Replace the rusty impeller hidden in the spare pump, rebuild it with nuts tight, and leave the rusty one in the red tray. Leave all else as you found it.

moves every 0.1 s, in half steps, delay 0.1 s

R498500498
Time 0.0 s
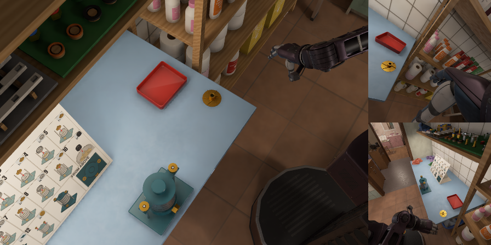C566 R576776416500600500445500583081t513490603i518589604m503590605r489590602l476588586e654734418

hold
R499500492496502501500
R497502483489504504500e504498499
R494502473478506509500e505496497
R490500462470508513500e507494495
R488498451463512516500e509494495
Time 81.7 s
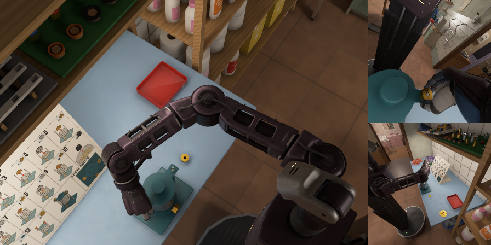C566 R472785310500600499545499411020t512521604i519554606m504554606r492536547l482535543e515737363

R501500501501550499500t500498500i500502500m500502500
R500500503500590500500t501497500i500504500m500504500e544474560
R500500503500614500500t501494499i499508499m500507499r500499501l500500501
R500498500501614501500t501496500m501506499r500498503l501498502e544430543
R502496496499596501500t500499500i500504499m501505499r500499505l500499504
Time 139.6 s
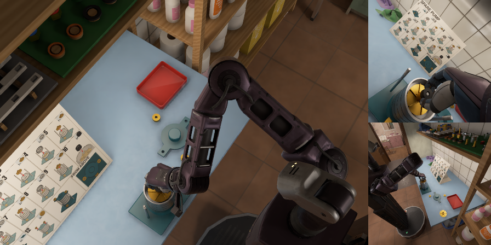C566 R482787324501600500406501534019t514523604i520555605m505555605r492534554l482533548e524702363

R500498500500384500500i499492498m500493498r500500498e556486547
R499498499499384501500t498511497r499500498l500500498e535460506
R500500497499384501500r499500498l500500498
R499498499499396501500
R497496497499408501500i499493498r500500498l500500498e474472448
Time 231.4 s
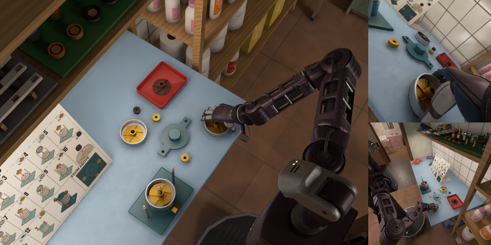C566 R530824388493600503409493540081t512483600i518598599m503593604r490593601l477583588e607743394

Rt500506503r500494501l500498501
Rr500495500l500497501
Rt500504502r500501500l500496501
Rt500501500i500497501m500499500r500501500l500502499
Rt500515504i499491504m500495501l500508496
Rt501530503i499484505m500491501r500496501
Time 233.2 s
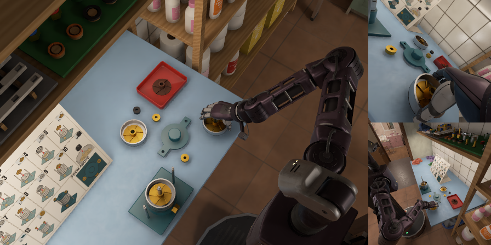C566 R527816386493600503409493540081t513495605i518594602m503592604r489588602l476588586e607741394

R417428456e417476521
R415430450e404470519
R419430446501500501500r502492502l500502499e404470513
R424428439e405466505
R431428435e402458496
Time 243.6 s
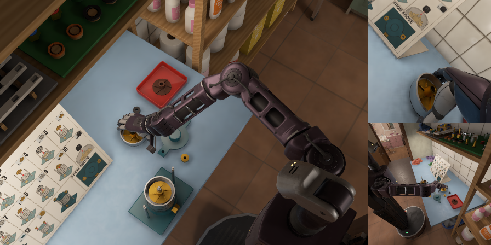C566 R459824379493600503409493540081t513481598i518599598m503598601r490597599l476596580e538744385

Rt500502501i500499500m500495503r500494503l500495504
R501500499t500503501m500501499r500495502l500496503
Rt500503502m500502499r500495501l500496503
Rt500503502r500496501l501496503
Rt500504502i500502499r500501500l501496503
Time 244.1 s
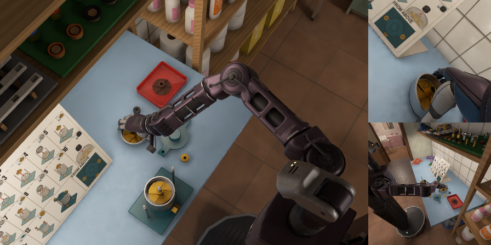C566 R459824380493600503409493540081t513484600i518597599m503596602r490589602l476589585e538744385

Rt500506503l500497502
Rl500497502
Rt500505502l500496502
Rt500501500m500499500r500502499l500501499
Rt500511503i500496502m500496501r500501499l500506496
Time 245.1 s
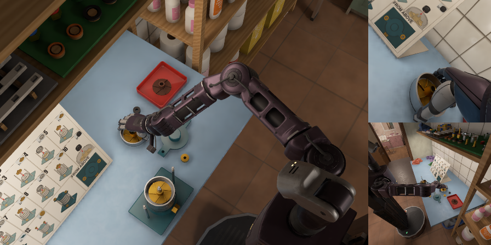C566 R460824380493600503409493540081t513499605i518596599m502595602r489592601l476590584e538744385

Rr501494502
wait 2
R502478496
R502452493e504464507
R505424482t498531499e509442510
R513406467
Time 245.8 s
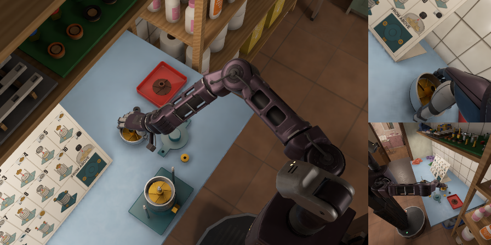C566 R460818379493600503409492540081t514499605i518596599m502595602r489592601l476590584e538741386

R519400453
R524402443e514432504
R526408433e507432496
R529412428e507434493
R531412424e503438489
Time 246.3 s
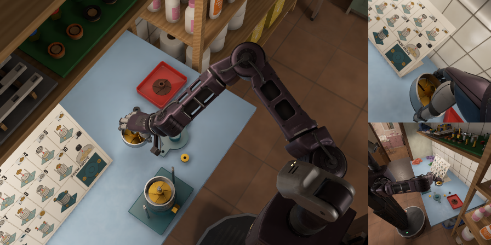C566 R465795366493600503409492541081t513498605i518596600m502595602r489591601l476590584e542725388

R532416422e502438485
R533422420e497440479
R536434414e490448474
R539456406e476460468
R542480397e460460453
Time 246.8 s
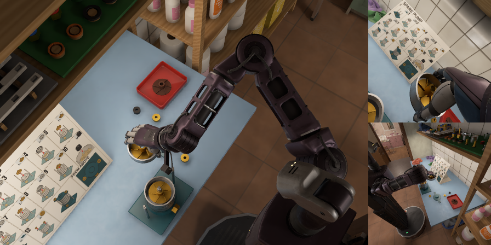C566 R473776347493600503409492541081t513498605i518596600m502595602r489591601l476590584e541710383

R542494395e451444431
R541500402t498530499m502486502r502494502e452444422
R532510425e459472440
R522518450e467498463
R510512475r502496501
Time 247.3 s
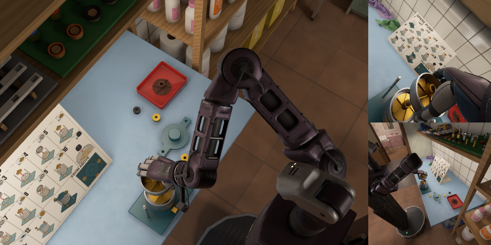C566 R483776324493600504409492541081t512498605i518595600m503594602r490591601l476590584e530699368

R503504492
hold
hold
hold
R502506496t500531500i497485504r501495501e496500496
R503516497e492500488
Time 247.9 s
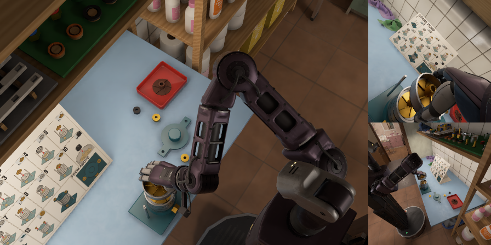C566 R484777322493600503409493540081t512498605i519595600m503594602r490592601l476590584e528700366

R503520497501500501500e489500485
R503518497t501531500r501493502e489500485
R503518497e490508492
R503520497e490512495
R501520499r501495501e490518498
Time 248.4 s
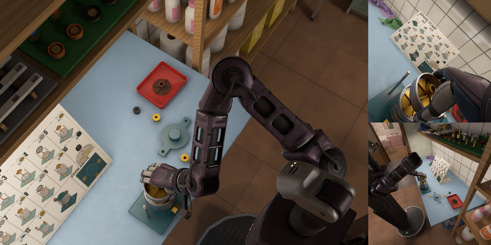C566 R484782322493600504409492541081t512498605i518595600m503594603r490591601l476590584e525701364

R501518499e490514495
R501520499
R500520497m501486502r501494502
R497520497
R497522497
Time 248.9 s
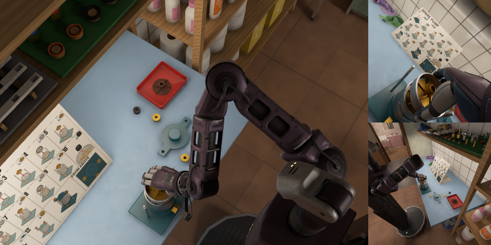C566 R484788322493600504409492540081t513498605i518595600m503594603r490591601l476590584e523705363

R497522497r502496501
R497518497
R500514497
R501512499
hold
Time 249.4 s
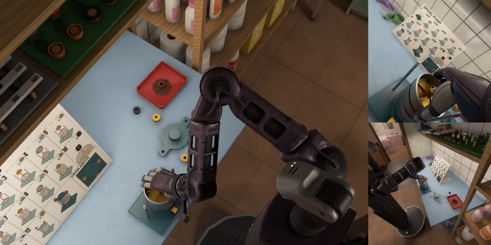C566 R483794322493600504409492540081t513498605i518595600m503594603r490591602l476590584e520710363

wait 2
R500502497t500523501i499489503m500490502r501496501
Rt500508501i499496501m500497501r500499500
Rt500499500i500501499m500501499r500501499l500501499
R499496499t500497500i500503498m500503498r500503498l500503498
R499482499t500496499i500505497m500505496r500505497l500505496e507480499
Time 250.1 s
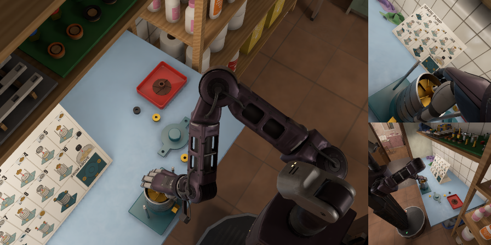C566 R484795322493600504409492540081t513495605i518597599m503596602r489592601l476590584e520711363

R501466499t500486494i500512491m501512491r500511493l499509493e513466496
R501448499t500479488i500511492m501510493l500507494
R500438497t500484491i500505496m501503498r500506496
R500444497t499494495i500498502m500497502
R500458497t500501500i500494506
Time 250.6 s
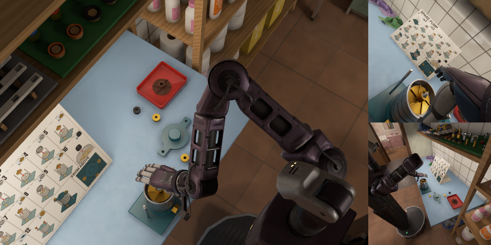C566 R483783322492600504409492540081t513475595i518608591m504605595r489603594l476599576e524703363

R500476497t500501501
hold
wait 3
Rt500501501i500498501m500500501r500499501
Rt500505503i501494504m501496503r500483505l500494505
Rt500509506i502490507m501492506r500446496l503466513
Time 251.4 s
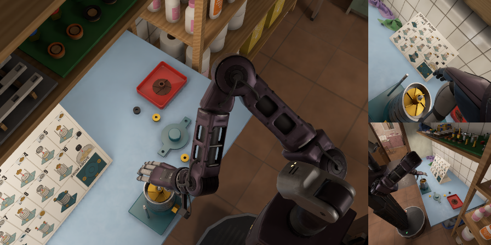C566 R483779322493600504409492540081t512476596i518602596m503603597r489603594l476599576e527699363

Rt501511506i502489507m502489507r502436474l505440498
Rt502509504m501490505r503452458l506442471
Rt500505502m501494503l504468463
Rl502493474
Rr500500495l500500491
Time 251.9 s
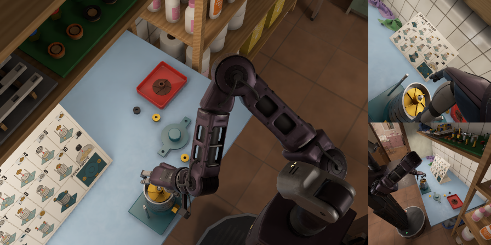C566 R483779322493600504409492540081t514489603i520589604m505590605r492534561l482533559e527699363

hold
R499498501t500510502i500494501m500494500l500500499
R495492515t500517502i500488501m500488500
R490486533t500515501m500488500e527486521
R483488561499502499500t500511500i500494499m500488500
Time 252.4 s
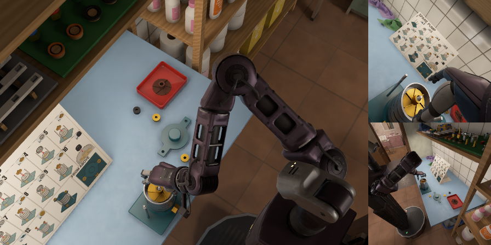C566 R483779323493600504409492540073t513497605i520581607m505584605r492534556l482533550e528698365

R474496582t500509499i500494499m500488500
R471510593t500506500i500491500m500488500
R471522596499500499500t500507500i500490500m500495500e538522549
R471534593500500497500i500496500m500495500e531542550
R471546591500502497500t500499500m500499500e527564554
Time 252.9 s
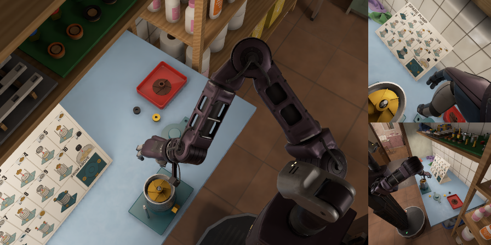C566 R477780344494600502409494541043t513512605i520568606m505566605r492534556l482533550e538700376

R473554586499502499500t500508499i500496499m500493499r500500499l500500499e526580552
R474556585499502499500t500500499i500499500m500499500l501500500e521574541
R473556584t501513498i500493499m500494499r500500499l500500499e521572535
R473556584501500499500t500498500i500499500m500502500r500500501l500500501e514564525
R474558582500500497500i500501500
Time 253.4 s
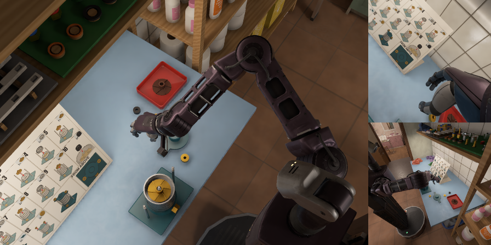C566 R470793367497600501409496542032t513518604i520564605m505562605r492534555l482533550e544718388

R474558582i500502500e500554508
R473556581500502500500i500501500e497558506
R473554584500502500500r500500499l500500499
R473552581499502499500
R475550574e479556489
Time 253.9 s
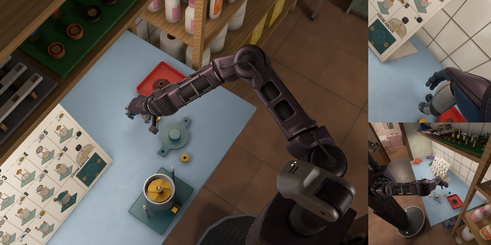C566 R464808389499600501410499543036t513515604i520563605m505564605r492534556l482533551e544732390

R479540557
R485528540
R490512519
hold
hold
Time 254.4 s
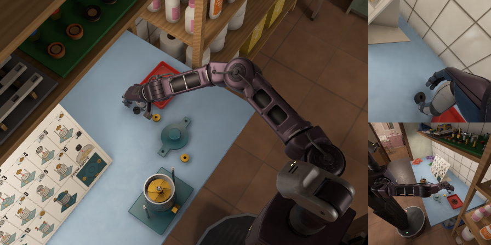C566 R459818403500600500410500543036t513515604i520564605m505564605r492534555l482533550e540742387

R500498497
hold
R500504497
R501514499
R501520499
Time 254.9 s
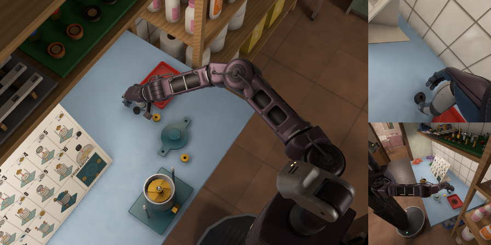C566 R459818403499600500410499543036t513515604i520564605m505564605r492534555l482533550e540742387

R500522500
R500522497
R500520497
R500514497
R500506497
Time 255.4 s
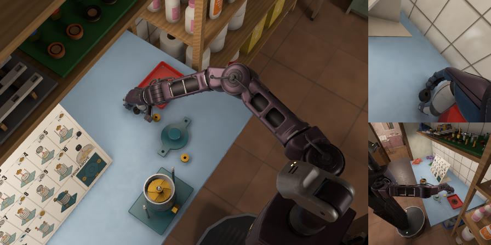C566 R459824403500600500410500543036t513515604i520564605m505564605r492534555l482533550e539746386

R500500497500500500500
hold
hold
Rt500504500i500495500m500496500
hold
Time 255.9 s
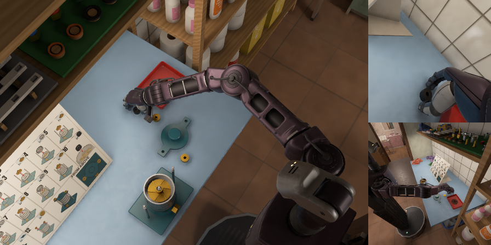C566 R459825404500600500410500543036t513515604i520563605m505564605r492534555l482533550e538747385

Rt500504500m500496500
Rt500504500i500495500m500496500
Rm500496500
Rt500504500i500495500m500496500
Rt500504500i500495500m500496500
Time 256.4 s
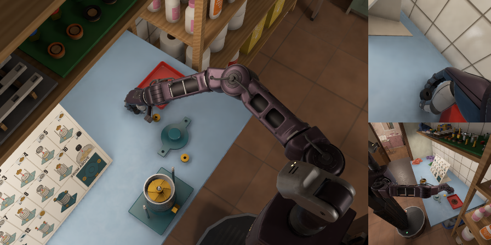C566 R459825403500600500410500543024t513520604i520556605m505557605r492534555l482533550e538747385

Rt500504500i500497500m500496500
Rt500499500i500501500m500495500
Rt500503499i500498499m500500499
Rt500508498i499495499m500498499r500500499
Rt501511498i499494499r500500497l501500498
Ri499495499m500497499
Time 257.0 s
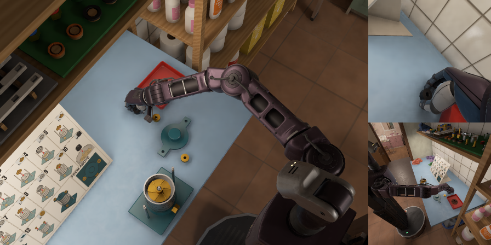C566 R459825403500600500410500543021t513520604i520554605m505554605r492534555l482533550e538747385

Rm500496498
Rr500500498l501500498
Rr500500498
Rt501510498i499494498r500500498l500500498
Rr500500498l500500498
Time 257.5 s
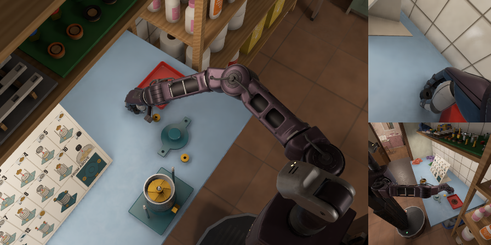C566 R459825403499600500410500543020t512522604i520553606m506554605r492533551l483533546e538747385

R502488496r500500498
R503468492r500501498l500500498
R504452483500490500500t502511497
R509452471500476500500l500501499e516458515
R512458462500466500500r499501499e522462515
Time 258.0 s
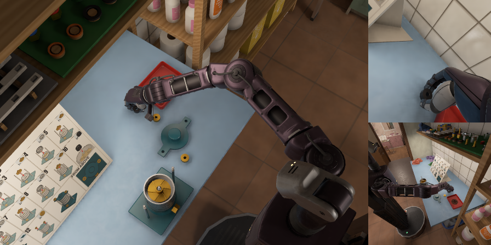C566 R460818401499600500408500539019t512522604i520553605m506554604r492534548l482533544e540743387

R512462454500460500500t501512497i499493498m499495499
R512464451500458500500l500501499
R514464450500458500500r500501499
R515464448499460499500
R514464450499460499500
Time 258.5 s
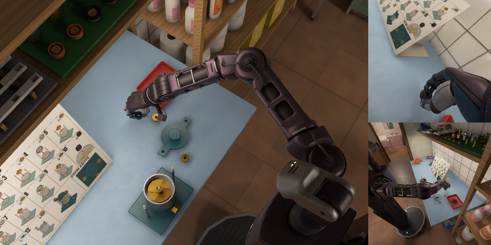C566 R463809390499600500400499505019t512522604i520553605m505554605r491535547l482535543e546736391

R514464450500458500500
R515466451500458500500
R515466448500458500500
R514466450499460499500
R514466450499460499500
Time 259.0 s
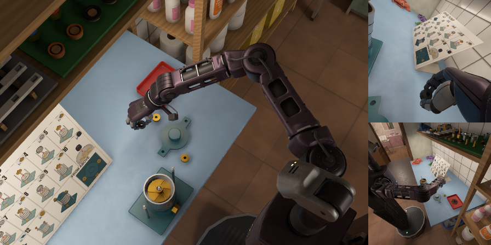C566 R467800378499600500405499469019t512522604i520553605m505554605r491536547l482535543e551735393

R514466450500458500500
R514466450500458500500
R515466451500460500500
R514466450499460499500
R514466450499460499500
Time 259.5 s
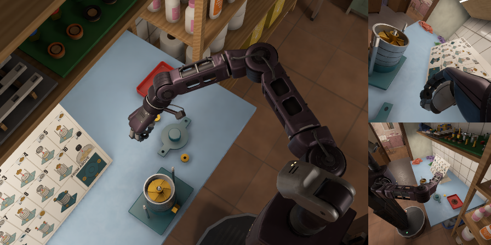C566 R470791366499600500423500437019t512522604i520553605m505554605r491536547l482535543e551735393

R514466450500460500500e485484492
R514466450500460500500
R514466450500460500500
R514468450500460500500
R514470450501458499500
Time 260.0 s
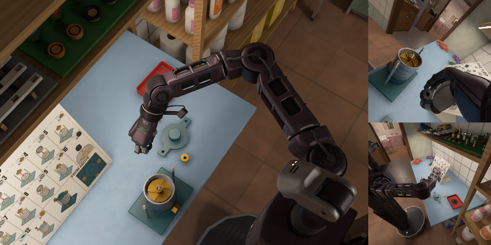C566 R474783353499600500450500413019t512522604i520553605m505554605r491536547l482535543e547732391

R515476448501460499500
R515480448499460499500
R514484450499458499500e470496481
R514488453500458500500e468494480
R514492453500460500500e467494478
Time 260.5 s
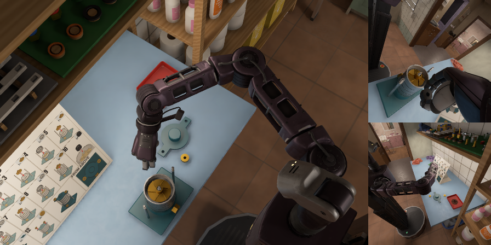C566 R477778341500600500485500401019t512522604i520553605m505554605r491536547l482535543e541731388

R514494450500460500500e469490477
R514498450500460500500e466486474
R514500450500460500500e467484473
R515504451501462499500e465486470
R512508460501468499500e470490473
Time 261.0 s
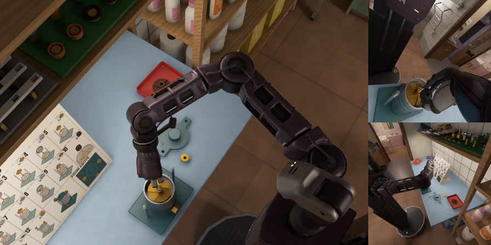C566 R481777329499600500521500402019t512522604i520553605m505554605r491536547l482535543e532728382

R507514472500476500500e480496481
R504512483499486499500e486506488
hold
R502502496
hold
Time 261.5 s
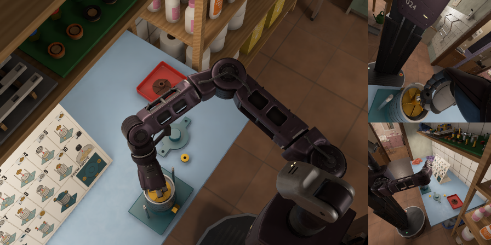C566 R482780324500600500535500406019t512522604i520553605m505554605r491536547l482535543e527728377

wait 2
R500502497
R500506494501500501500
R500510494
R502512496
R500512497
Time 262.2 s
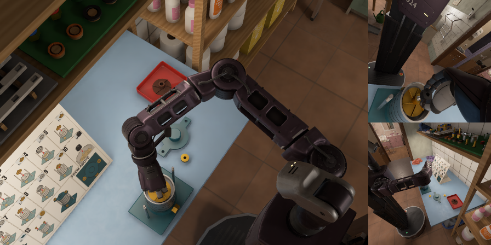C566 R482781324500600500535500406019t512522604i520553605m505554605r491536547l482535543e527729377

R500510497
R500510497
R500510497
R500510497
R500510497
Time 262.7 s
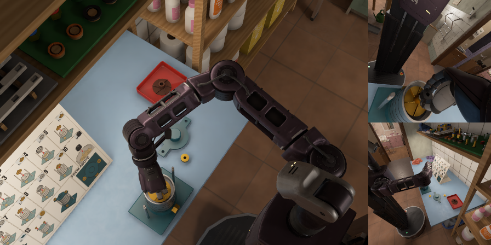C566 R482784324500600500535500406019t512522604i520553605m505554605r491536547l482535543e527730377

R502510496
R503510497
R501506499
hold
R500502497
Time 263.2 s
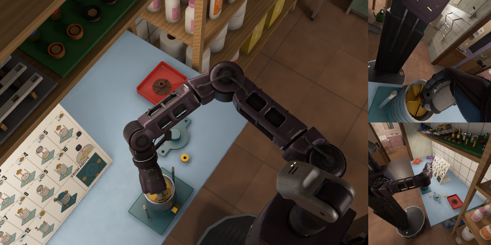C566 R482786324500600500535500406019t512522604i520553605m505554605r491536547l482535543e527732377

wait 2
R500502497500542500500e526486523
R500502497500586500500
R501502499500608500500e561452544
R501502499499606501500t503512497i498492498m501496498
R500502497499588501500
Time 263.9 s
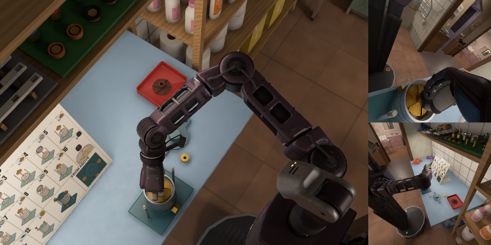C566 R482787324500600501489501401019t511522604i520553605m505554605r491536547l482535543e534727383

R500502497499568501500
R500502497500558500500e496404463
R500502497500554500500
R504502496500544497500e492442467
R504502499499536499500e512520519
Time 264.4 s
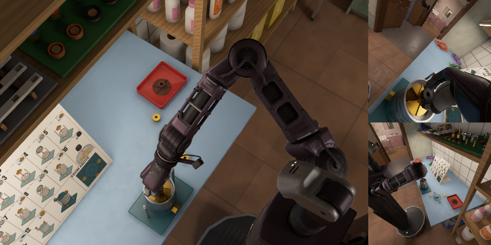C566 R482787324499600501432500427019t512522604i520553605m506554605r491536547l482535543e536704377

R501502501499536501500t506512497e515556540
R503502500500536500500e511556533
R501502499500534500500
R501502499500534500500
R503502497500542500500
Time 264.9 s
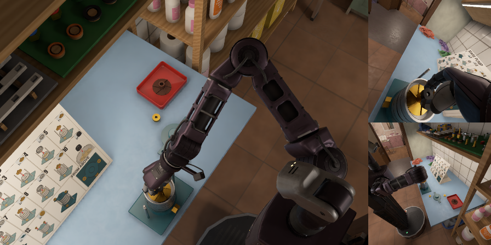C566 R482787324500600500413500451019t512522604i520553606m506554605r491536547l482535543e539712383

R503502497500568500500
R502502496500596500500e456524475
R502502496500608500500t503510498m499494498e435496446
R503502495501610501500e424454412
R503502494503610500500e426422381
